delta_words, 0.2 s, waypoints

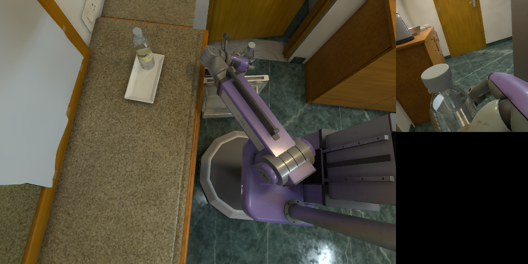R 269 836 569, 45 61 65, 82 0 -57, 52, tips 15 14 122, 23 82 124, 5 80 123, -8 28 64, -17 31 57. Camera 1613, 5 97 24, 100 -5 0

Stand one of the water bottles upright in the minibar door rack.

R right 36 down 45 near 5 cw 4 close 15t503535489i500487500m501479494r500500499l501499501
